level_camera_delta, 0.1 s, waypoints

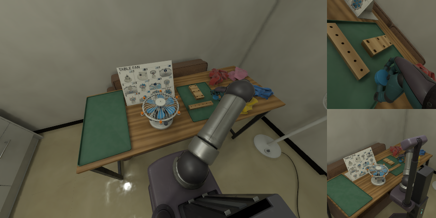R 438 672 641, 0 100 0, -61 0 79, 23, tips 16 21 106, 17 73 107, 6 44 67, -10 40 60, -21 40 53. Base. Camera 707, 0 79 61, 100 0 0

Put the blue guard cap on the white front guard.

R461457484500499500486t500504499i501494499m500500497r500501497l500501498 B500500500
